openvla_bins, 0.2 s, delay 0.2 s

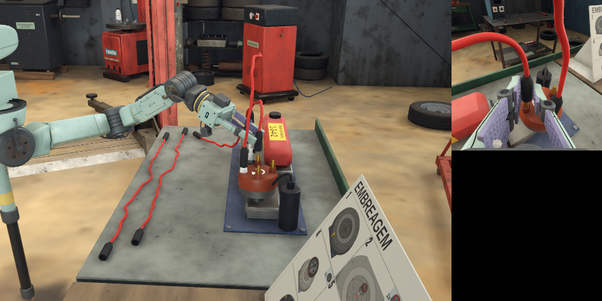R 67 -35 1091, 77 56 -31, -54 31 -78, 17. Base. Camera 573, 1 -93 -38

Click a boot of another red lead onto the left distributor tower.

128 134 130 128 128 128 0 128 128 128
